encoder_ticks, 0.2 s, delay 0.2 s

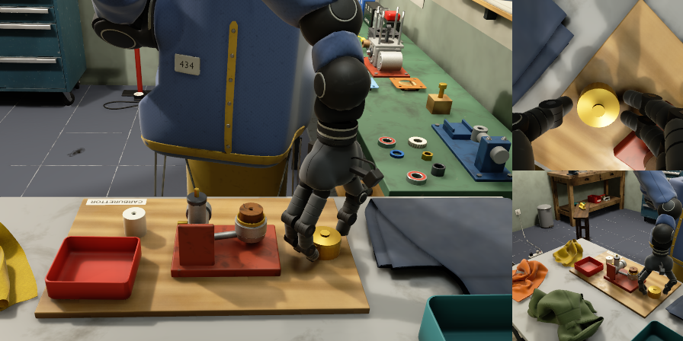R joints 137 -15 -119 100 -40 36 -112, 560 323 43, 0 0 -100, 79 -61 0, 65, tips 0 -45 176, 15 43 178, -15 43 178. Torso joints 463. Camera 1281 349 563, -85 -17 -49, -22 98 3
3601,1876,696,3190,1594,2462,778,65,0,-45,176,15,43,178,-15,43,178,463

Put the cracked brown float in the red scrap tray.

3626,1889,708,3185,1585,2493,770,65,0,-43,176,15,42,178,-15,41,178,463
